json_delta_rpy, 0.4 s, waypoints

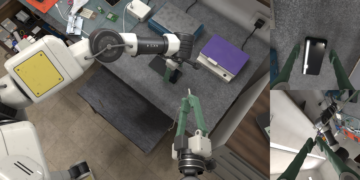R 624 57 729, 49 85 -20, -57 14 -81, 9. L 754 305 311, -1 -1 -100, -90 -43 1, 94. Camera 406 -79 1416, 12 32 -94, 91 -41 -2

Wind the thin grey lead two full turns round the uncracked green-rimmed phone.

{"right": {"position": {"x": -0.5, "y": 0.0, "z": 0.6}, "grip": 0.00}, "left": {"position": {"x": 0.8, "y": -0.8, "z": -24.9}, "rotation": {"roll": 0.0, "pitch": -0.4, "yaw": 0.0}}}
